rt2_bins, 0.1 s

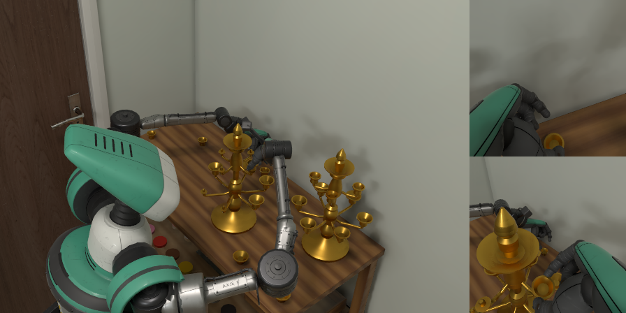R 513 123 272, -29 42 -86, 80 60 2, 19, tips 15 23 124, 15 69 125, 6 45 64, -10 42 57, -22 41 52. L 688 348 74, 14 -48 -87, -97 -23 -3, 29, tips 15 -16 124, 15 -77 125, 6 -44 74, -10 -40 66, -21 -39 60. Base. Camera -166 -1066 1336, 36 71 -61, 90 -44 4

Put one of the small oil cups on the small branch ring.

0 127 128 127 128 128 128 245 128 128 128 128 128 128 128 128 128 128 128 128 128 128 128 128 128 117 128 128 128 178 128 128 128 128 128 128 128 128 128 128 128 128 128 128 128 128 128 128
